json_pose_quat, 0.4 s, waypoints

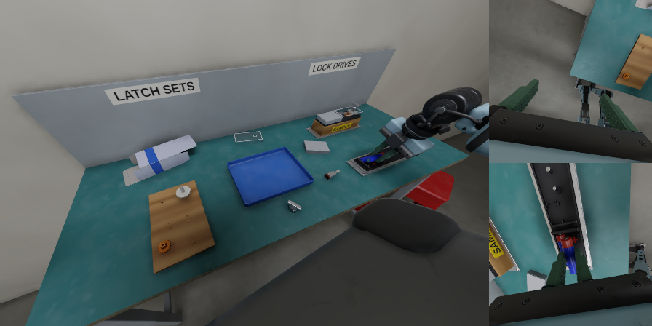R 351 -620 54, 25 -3 -97, -96 10 -25, 17. L 403 338 274, 0 0 -100, 0 -100 0, 110. Base. Head -28 46. Camera 205 -37 430, 62 -32 -72, -46 -89 0
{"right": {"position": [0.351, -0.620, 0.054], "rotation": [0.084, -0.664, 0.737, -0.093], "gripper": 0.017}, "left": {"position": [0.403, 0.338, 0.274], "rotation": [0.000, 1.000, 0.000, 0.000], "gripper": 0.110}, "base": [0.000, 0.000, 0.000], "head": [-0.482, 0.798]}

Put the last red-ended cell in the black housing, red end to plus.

{"right": {"position": [0.348, -0.622, 0.048], "gripper": 0.009}}
